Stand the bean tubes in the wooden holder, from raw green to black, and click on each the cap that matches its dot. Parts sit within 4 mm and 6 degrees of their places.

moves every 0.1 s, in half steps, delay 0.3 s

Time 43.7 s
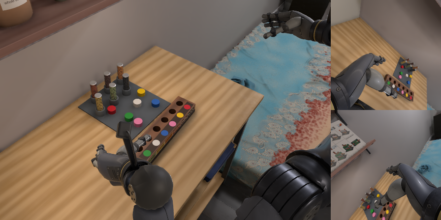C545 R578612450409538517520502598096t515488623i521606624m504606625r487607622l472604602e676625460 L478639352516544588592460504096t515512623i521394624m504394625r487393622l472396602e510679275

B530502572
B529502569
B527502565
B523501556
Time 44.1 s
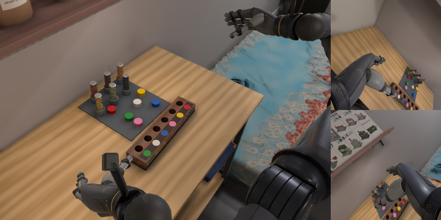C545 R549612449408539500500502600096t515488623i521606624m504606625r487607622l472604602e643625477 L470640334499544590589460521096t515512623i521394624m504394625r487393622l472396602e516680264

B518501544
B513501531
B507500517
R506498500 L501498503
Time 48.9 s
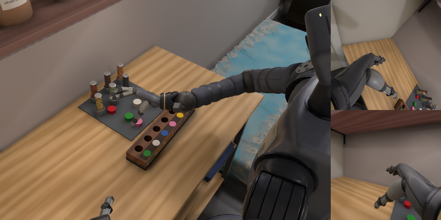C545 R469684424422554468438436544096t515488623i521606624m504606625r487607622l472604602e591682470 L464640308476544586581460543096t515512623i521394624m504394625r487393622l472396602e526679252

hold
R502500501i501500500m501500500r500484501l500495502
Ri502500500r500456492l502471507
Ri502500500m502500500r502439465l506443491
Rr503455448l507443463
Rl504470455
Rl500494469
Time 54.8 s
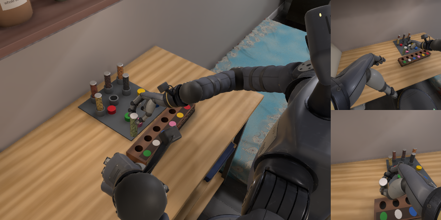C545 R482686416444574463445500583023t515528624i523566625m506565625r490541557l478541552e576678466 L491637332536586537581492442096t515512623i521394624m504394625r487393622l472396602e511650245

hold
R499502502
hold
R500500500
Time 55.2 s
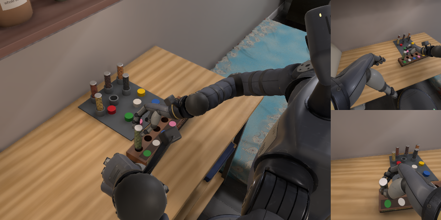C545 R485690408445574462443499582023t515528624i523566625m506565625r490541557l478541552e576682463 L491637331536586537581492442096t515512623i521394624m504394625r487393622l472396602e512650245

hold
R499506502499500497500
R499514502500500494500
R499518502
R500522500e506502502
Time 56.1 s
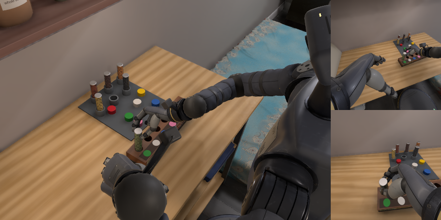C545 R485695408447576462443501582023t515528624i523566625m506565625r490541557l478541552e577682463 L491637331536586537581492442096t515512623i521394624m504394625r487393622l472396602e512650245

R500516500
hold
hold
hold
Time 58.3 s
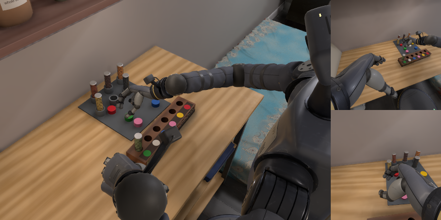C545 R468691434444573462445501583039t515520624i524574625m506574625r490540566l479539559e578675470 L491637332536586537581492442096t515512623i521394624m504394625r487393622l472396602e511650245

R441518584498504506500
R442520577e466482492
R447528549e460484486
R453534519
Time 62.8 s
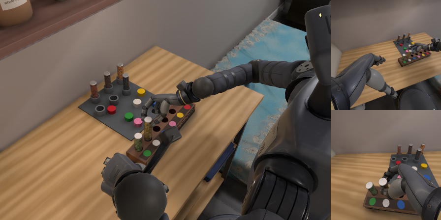C545 R493693421453572448427502569023t515528624i524566625m506566625r490543557l478541552e597675477 L491637332536586537581492442096t515512623i521394624m504394625r487393622l472396602e511650245

R500528500
R500516500
hold
hold
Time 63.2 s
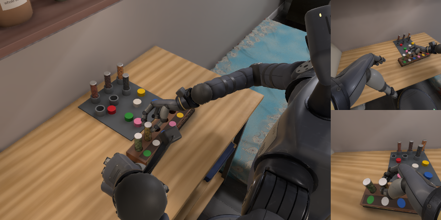C545 R493700421453572448427502568023t515528624i524566625m506566625r490543557l478541552e599678475 L491637332536586537581492442096t515512623i521394624m504394625r487393622l472396602e511650245

hold
R500502500t501505499i499497500m500498500
R502500501t500502500i500499500m500499500
Rt500499500i500501500m500501500
R499500502t500498500i500502500m500502500
Rt500497500i500503500m500504500
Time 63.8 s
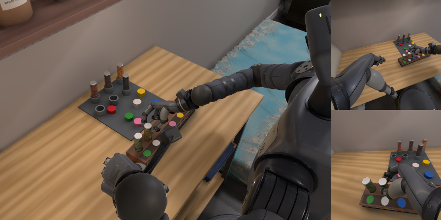C545 R493701421453572448427502568023t516528624i524566625m506566625r490543557l478541552e599679475 L491637332536586537581492442096t515512623i521394624m504394625r487393622l472396602e512650245

R501496503t500496500i500504500m500505500
R509484515t500494500i500505500m500506500r500500503l501498502
R513472531r500500504l501499505
R505472561500504500500t499497500r500500504l500499505e523462529
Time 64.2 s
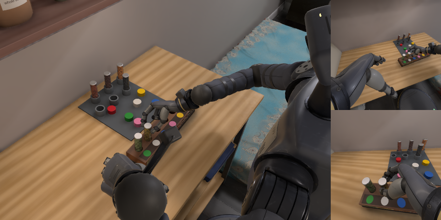C545 R493701421453572448427502568028t516526624i524569625m506568625r490543557l478541552e599679475 L491637332536586537581492442096t515512623i521394624m504394625r487393622l472396602e511650245

R492478586500510500500r500498505e523460527
R480484600499516502500l500500502e519466521
R475490602499518502500t500499500r500498503l501500502
R473494601499518502500r500500502
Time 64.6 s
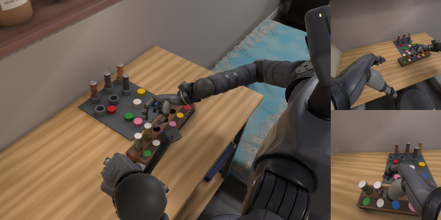C545 R494696428453572449428502569039t515520624i524573625m507574625r490543561l479539556e602674479 L491637331536586537581492442096t515512623i521394624m504394625r487393622l472396602e511650245

R473494601501520503500i499501500r500500501l500500501
R471498601502522501500l500500501
R471498601500522500500
R470498598499522502500
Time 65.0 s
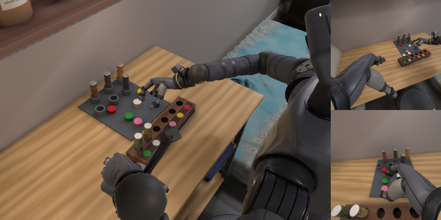C545 R489694450446571455437502578039t515519624i524574625m507574625r490540565l479539559e605668482 L491637332536586537581492442096t515512623i521394624m504394625r487393622l472396602e512650245

R469498600501524503500e480492502
R469498600501524503500
R467498599501522503500
R465502598499520502500
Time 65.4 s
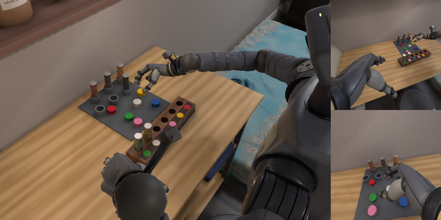C545 R482693472439571464450501587040t515519624i523574625m507574625r490540566l479539560e603667483 L491637332536586537581492442096t515512623i521394624m504394625r487393622l472396602e512650245

R462506597500520500500
R455512592502518501500
R450520583502516501500
R450530557502510501500e433496478
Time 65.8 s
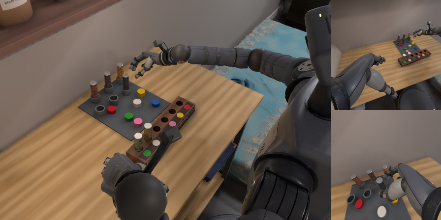C545 R475693494433570474464501593040t515519624i523574625m507574625r490540566l479539560e597666482 L491637332536586537581492442096t515512623i521394624m504394625r487393622l472396602e511650245

R452534527500506500500e439498474
R463532506e454502476
R474524495
R486514496
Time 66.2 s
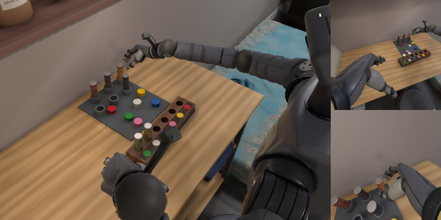C545 R464698512431570481474500597040t515519624i523574625m507574625r490540566l479539560e583665478 L491637332536586537581492442096t515512623i521394624m504394625r487393622l472396602e511650245

hold
hold
hold
Rt500508500i500491500m500492500
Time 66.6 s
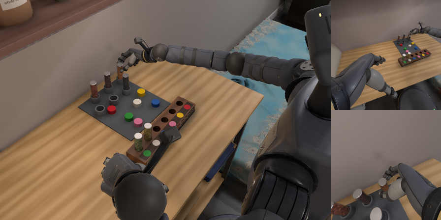C545 R458703512430570482476501597040t515519624i523574625m507574625r490540566l479539560e575665474 L491637331536586537581492442096t515512623i521394624m504394625r487393622l472396602e512650245

R498502499t500512500i500488500m500488500
Rt500503500i500499500m500499500
Rt500507499i500498499m500498499r500500498l500500498
Ri500497499r500500497l501500497
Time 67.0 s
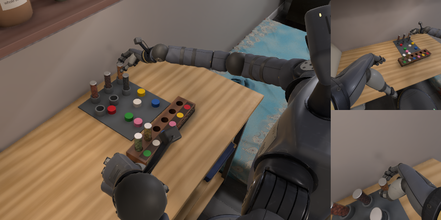C545 R458703512430570482476501597036t515521624i523572626m507572625r490540566l479539560e575665474 L491637332536586537581492442096t515512623i521394624m504394625r487393622l472396602e512650245

Rt501507498i500495499m500496499
Rr500500497l501501497
R501496498r500500497
R501476498l500500498
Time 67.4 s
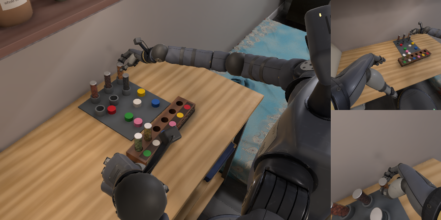C545 R458703512430570482476501597024t515528624i524567625m507567625r490540563l479539557e575666474 L491637332536586537581492442096t515512623i521394624m504394625r487393622l472396602e512650245

R504454500r500500497l500500498
R525438493502498501500
R551438482500494500500
R579458472500488500500r499501499l500501499e593490541
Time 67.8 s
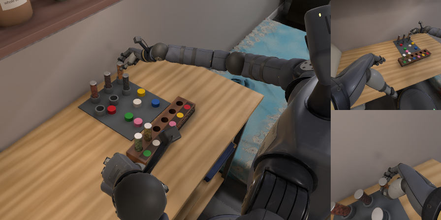C545 R458700512430570482476500597023t515528624i524567625m507566625r491540560l479540555e575665475 L491637332536586537581492442096t515512623i521394624m504394625r487393622l472396602e512650245

R595478466500484500500e610490537
R602494458498482499500e615488531
R598496452497480501500r500502499e612482523
R591498443498478499500
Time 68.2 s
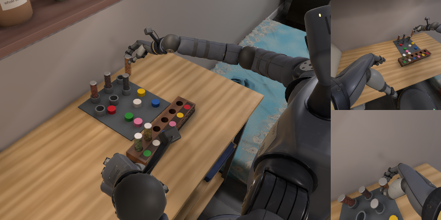C545 R470689508431570479470499596023t515528624i524567625m507566625r490541558l479541553e588663481 L491637332536585537581492442096t515512623i521394624m504394625r487393622l472396602e511650245

R586496434500476500500
R576496423500474500500
R564496414498474499500
R548496405498476499500
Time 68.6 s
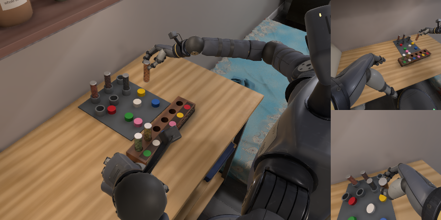C545 R491688496435570469457500590023t515528624i524567625m507566625r490543557l479541552e611659486 L491637332536585537581492442096t515512623i521394624m504394625r487393622l472396602e511650245

R536496398498476499500
R521496394498476499500
R508496393500478500500e491504501
R494496391500478500500
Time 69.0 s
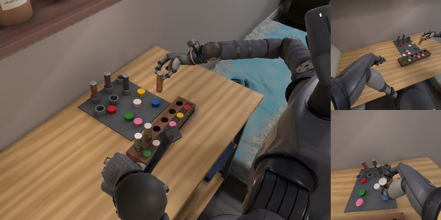C545 R504687477441570459442500582023t515528624i524567625m507566625r490543557l479541552e626654487 L491637332536586537581492442096t515512623i521394624m504394625r487393622l472396602e511650245

R486494394500480500500
R479498396498482499500
R476506401498486499500
R482518423499490502500
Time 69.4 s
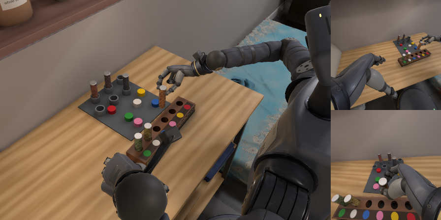C545 R505686454449570450430500571023t515528624i524567625m507566625r490543557l479541552e625656487 L491637332536586537581492442096t515512623i521394624m504394625r487393622l472396602e511650245

R489526450
R495520476500498500500
hold
hold
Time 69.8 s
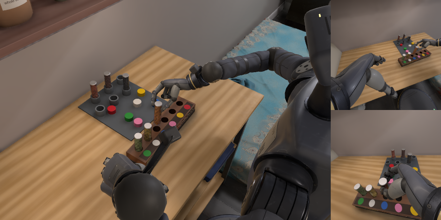C545 R501688436453569445424500565023t515528624i524567625m507566625r490543557l479541552e614665484 L490637331536586537581492442096t515512623i521394624m504394625r487393622l472396602e511650244

hold
hold
R499506502
R501514503503500499500
R501518503
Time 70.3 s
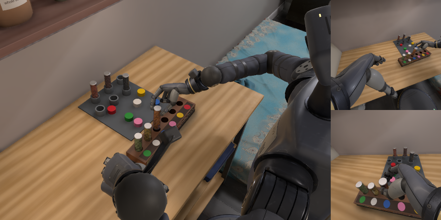C545 R501690433454569445423500564023t515528624i524567625m507566625r490543557l479541552e612668483 L491637332536586537581492442096t515512623i521394624m504394625r487393622l472396602e511650245

R500522500
R500528500e504506495
R500534500e504508495
R500532500e505510493
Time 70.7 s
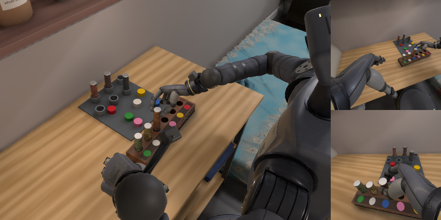C545 R501693434454570446423500564023t515528624i524567625m507566625r490543557l479541552e613668482 L491637332536586537581492442096t515512623i521394624m504394625r487393622l472396602e511650245

R500528500e503512493
R502516501e503506497
hold
hold
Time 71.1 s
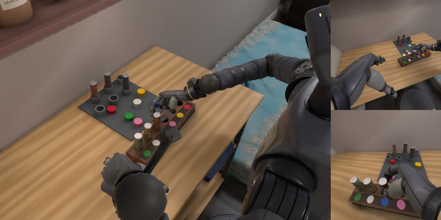C545 R500699433454570445423500564023t515528624i524567625m507566625r490543557l479541552e613670481 L491637332536585537581492442096t515512623i521394624m504394625r487393622l472396602e511650245

hold
R500502500t500503500i499498500m500499500
R500500500t499500500i500500501m500500501
Rt500499500i500501500m500502500
R500500500t500497500i500503500m500503500
Rt500496499i500504499m500504499
R500494500t500494500i500506500m500505500r500500502l500500502
R506478507m500504500r500498504l500500503
